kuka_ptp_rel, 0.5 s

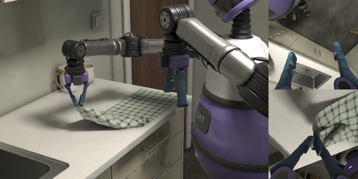R joints 80 44 -72 85 82 -101 -51, 556 -293 127, 0 0 -100, -100 0 0, 2. L joints 121 53 -83 119 -57 108 -108, 340 232 328, 0 0 -100, 0 100 0, 100. Torso joints 290. Camera 698 1293 763, -21 -91 -35, -97 23 -2

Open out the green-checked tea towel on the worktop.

R: PTP_REL {A1 -5.43, A2 -9.21, A3 -3.17, A4 -11.66, A5 -5.42, A6 8.42, A7 -2.39}
R: GRIP(0.0)
L: PTP_REL {A1 -0.05, A2 0.06, A3 -0.02, A4 0.16, A5 -0.05, A6 -0.09, A7 0.05}
SET_torso({t1 0.9})
